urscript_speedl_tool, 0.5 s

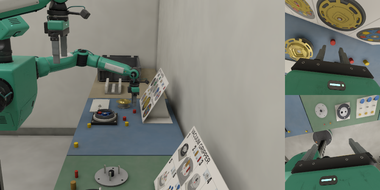R -273 194 990, 0 100 0, 5 0 -100, 110. L -37 671 1870, -1 100 -1, 21 -1 -98, 44. Base. Camera 743, 1 31 95, 100 -3 0

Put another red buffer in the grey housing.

speedl(in_tool([-0.001, 0.000, 0.000, 0.00, 0.00, 0.00]), a=5) # right
rq_move(0) # right
speedl(in_tool([0.003, 0.000, 0.018, 0.00, 0.00, 0.00]), a=5) # left
rq_move(152) # left
set_base([0.000, 0.000, 0.000])
